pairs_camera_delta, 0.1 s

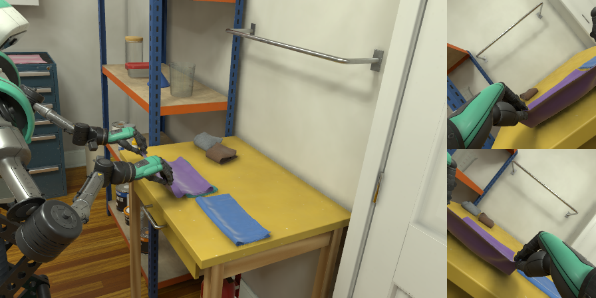R -186 97 1260, 47 58 67, 65 -74 19, 0, tips 14 40 125, 23 50 126, 4 51 126, -13 47 122, -28 49 110. L -294 9 1446, 56 64 53, -74 67 -1, 0, tips 14 -40 126, 21 -52 126, 4 -50 126, -13 -47 122, -28 -49 109. Base. Camera 1515, 7 -92 -38

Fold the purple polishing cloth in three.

R: position x=+17 y=-12 z=+4 rotation rx=-4.5 ry=-2.7 rz=+5.7 thumb thumb_x=+2 thumb_y=+21 thumb_z=-8 index index_x=-2 index_y=-11 index_z=-4 middle middle_x=+0 middle_y=-6 middle_z=-3 ring ring_x=+0 ring_y=+1 ring_z=+0 little little_x=+0 little_y=+0 little_z=+0 | L: position x=+17 y=-13 z=+4 rotation rx=-2.4 ry=-2.8 rz=+6.4 thumb thumb_x=+3 thumb_y=-23 thumb_z=-8 index index_x=-1 index_y=+13 index_z=-5 middle middle_x=+0 middle_y=+7 middle_z=-4 ring ring_x=+0 ring_y=+0 ring_z=+0 little little_x=+0 little_y=+0 little_z=+0
